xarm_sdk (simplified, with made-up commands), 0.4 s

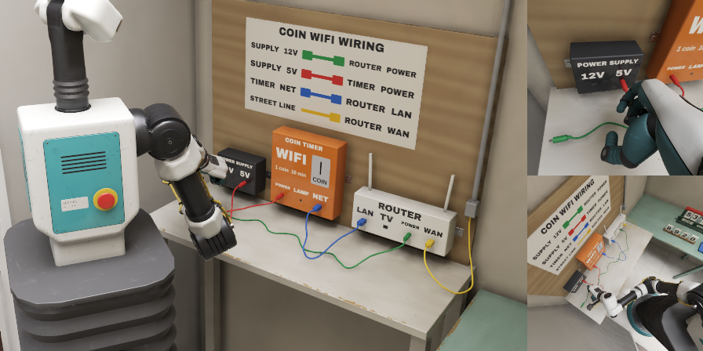R 463 -433 113, 50 4 -86, 5 -100 -1, 18, tips 17 24 106, 17 71 108, 6 44 74, -10 40 66, -21 39 60. Base. Camera -1303 147 969, 84 -36 -41, -39 -92 2
arm.set_servo_cartesian([462.8, -432.6, 113.0, -179.3, -30.2, 2.7])
arm.set_gripper_position(162)
arm.move_thumb(16.6, 23.7, 106.1)
arm.move_index(16.8, 70.6, 107.8)
arm.move_middle(6.0, 43.5, 73.8)
arm.move_ring(-10.0, 40.4, 66.3)
arm.move_little(-21.3, 38.9, 59.5)
base.move(0.0, 0.0, 0.0)

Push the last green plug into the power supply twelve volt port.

arm.set_servo_cartesian([553.6, -406.5, 49.7, -180.2, -31.7, 28.8])
arm.set_gripper_position(166)
arm.move_thumb(16.5, 23.4, 106.5)
arm.move_index(17.0, 70.8, 108.1)
arm.move_middle(6.0, 43.5, 73.6)
arm.move_ring(-10.0, 40.4, 66.2)
arm.move_little(-20.6, 38.9, 59.0)
base.move(-0.1, -0.1, 0.0)
